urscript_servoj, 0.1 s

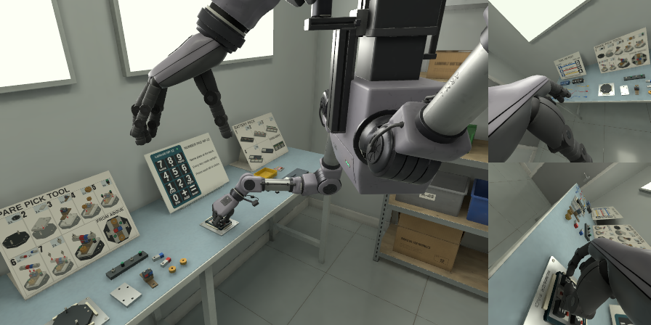R joints -7 18 102 37 -51 -55, 473 -321 22, 33 -16 -93, 69 72 12, 5, tips 15 32 108, 22 58 109, 5 45 63, -12 43 56, -28 40 51. L joints 12 142 108 -46 52 -166, 411 317 631, 0 0 -100, -100 0 0, 96, tips 15 12 123, 26 -105 124, 5 -106 125, -16 -106 122, -40 -102 103. Torso joints 609. Base. Camera 306 742 759, 5 -92 -39, -100 -4 -3
servoj([-0.1174, 0.3055, 1.7769, 0.6513, -0.8826, -0.9613]) # right
rq_move(243) # right
set_thumb([0.015, 0.032, 0.108]) # right
set_index([0.022, 0.058, 0.109]) # right
set_middle([0.005, 0.045, 0.063]) # right
set_ring([-0.012, 0.043, 0.056]) # right
set_little([-0.028, 0.040, 0.051]) # right
servoj([0.2157, 2.4792, 1.8913, -0.7945, 0.9002, -2.8917]) # left
rq_move(0) # left
set_thumb([0.015, 0.012, 0.123]) # left
set_index([0.026, -0.105, 0.124]) # left
set_middle([0.005, -0.106, 0.125]) # left
set_ring([-0.016, -0.106, 0.122]) # left
set_little([-0.040, -0.102, 0.103]) # left
set_torso([0.609])
set_base([0.000, 0.000, 0.0000])

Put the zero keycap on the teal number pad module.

servoj([-0.1176, 0.3045, 1.7716, 0.6526, -0.8794, -0.9652]) # right
rq_move(236) # right
set_thumb([0.015, 0.030, 0.108]) # right
set_index([0.022, 0.060, 0.109]) # right
set_middle([0.005, 0.044, 0.063]) # right
